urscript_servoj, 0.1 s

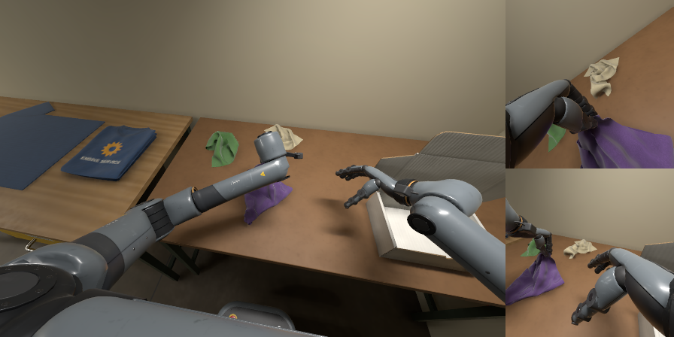R joints -12 69 -5 134 61 -39 48, 488 -219 165, 4 58 -82, 100 4 8, 89, tips 16 -6 124, 28 100 125, 6 100 125, -17 100 121. L joints 39 21 -51 94 6 -83 67, 623 20 104, 7 1 -100, -99 -12 -7, 0, tips 16 -37 125, 24 -51 125, 6 -51 126, -13 -48 121. Torso joints 712. Base. Head 9 49. Camera 127 11 624, 65 10 -75, 15 -99 0
servoj([-0.2170, 1.1999, -0.0927, 2.3403, 1.0700, -0.6864, 0.8428]) # right
rq_move(17) # right
set_thumb([0.016, -0.006, 0.124]) # right
set_index([0.028, 0.100, 0.125]) # right
set_middle([0.006, 0.100, 0.125]) # right
set_ring([-0.017, 0.100, 0.121]) # right
servoj([0.6852, 0.3657, -0.8816, 1.6445, 0.1063, -1.4562, 1.1700]) # left
rq_move(255) # left
set_thumb([0.016, -0.037, 0.125]) # left
set_index([0.024, -0.051, 0.125]) # left
set_middle([0.006, -0.051, 0.126]) # left
set_ring([-0.013, -0.048, 0.121]) # left
set_torso([0.712])
set_base([0.000, 0.000, 0.0000])
set_head([0.1508, 0.8517])

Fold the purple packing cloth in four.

set_thumb([0.017, -0.006, 0.124]) # right
set_index([0.029, 0.100, 0.125]) # right
set_ring([-0.017, 0.100, 0.122]) # right
servoj([0.6797, 0.3867, -0.8697, 1.6899, 0.1164, -1.4642, 1.1422]) # left
set_thumb([0.019, -0.062, 0.115]) # left
set_index([0.023, -0.038, 0.120]) # left
set_middle([0.006, -0.043, 0.122]) # left
set_base([0.000, 0.000, 0.0002])
